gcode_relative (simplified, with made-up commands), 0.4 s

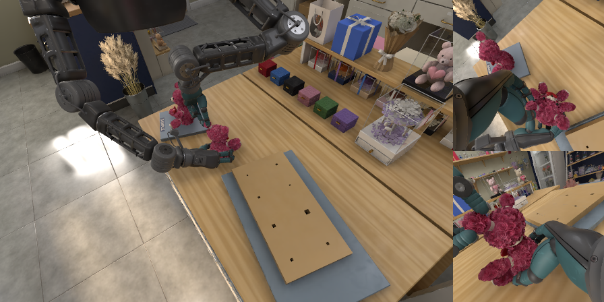R 358 198 37, -67 46 -58, 57 82 0, 74, tips 19 1 124, 25 89 126, 6 92 125, -10 43 55. L 329 168 161, 51 20 -84, 80 24 55, 17, tips 15 -31 124, 24 -64 125, 5 -62 125, -10 -43 57. Base. Camera 929 211 729, -63 1 -78, 13 99 -9

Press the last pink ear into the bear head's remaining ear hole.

T1 G91 G1 X-2.9 Y-4.3 Z-0.3 A0.0 B0.0 C0.0 S58.9
T2 G91 G1 X2.6 Y3.5 Z-3.5 A0.0 B0.0 C0.0 S1.9
T2 M100 (thumb) 0.7 -4.5 -2.8
T2 M100 (index) -0.1 2.4 -1.2
T2 M100 (middle) 0.3 1.9 -1.2
